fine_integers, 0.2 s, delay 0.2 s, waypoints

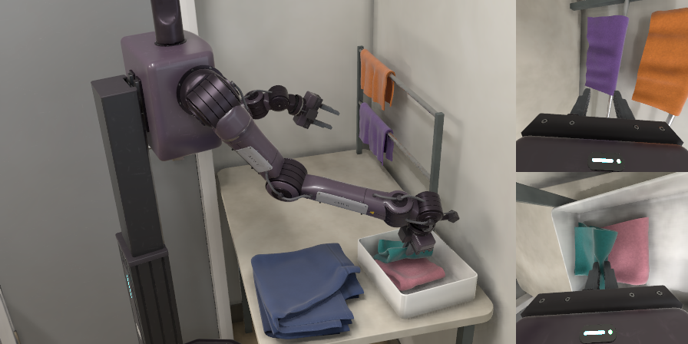R 543 -366 85, 10 43 -90, -13 -89 -44, 8. L 614 156 266, 85 -17 -50, 49 -10 87, 43. Base. Camera -343 -1450 1081, 34 81 -47, 91 -42 -7
54272,-36602,8518,-26805,2104,-953,813,61421,15638,26580,17048,13894,8073,4266,0,0,0

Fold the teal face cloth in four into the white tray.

53790,-39981,6179,-25501,2114,-595,446,61425,15626,26583,17038,13897,8066,4266,52,69,6
